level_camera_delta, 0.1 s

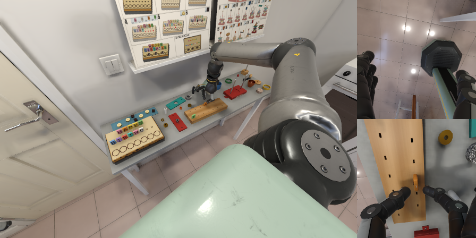R 181 571 632, -2 100 5, -47 -5 88, 19, tips 0 -19 145, 23 101 131, 0 18 147, -23 102 129. L -481 400 -47, 0 100 0, 80 0 61, 126, tips 0 76 145, 23 -74 147, 0 -74 147, -23 -74 147. Base. Head -37 51. Camera 661, 0 77 63, 100 0 0

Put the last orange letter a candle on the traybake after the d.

R501516500500500500499t500500500i500502498m500499500r500500500 L500500500500500500500 B500500500
